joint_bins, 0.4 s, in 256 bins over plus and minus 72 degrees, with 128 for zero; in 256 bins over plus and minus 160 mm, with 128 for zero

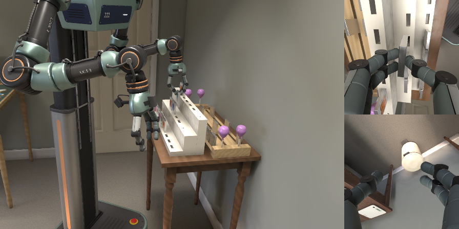R joints -8 32 120 30 -96 -75, 411 -339 264, 21 0 -98, 0 100 0, 56, tips 0 -37 145, 12 36 146, -12 36 146. L joints -21 1 132 -3 -103 28, 317 252 238, 12 6 -99, -87 -47 -14, 5, tips 0 12 145, 12 -10 146, -12 -10 147. Torso joints 928. Base. Camera 692 -994 630, -28 89 -37, 94 33 6

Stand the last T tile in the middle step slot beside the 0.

128 129 128 129 129 128 114 128 128 128 128 128 128 128 128 128 125 130 117 130 141 134 0 128 128 128 128 128 128 128 128 128 128 128 128 128
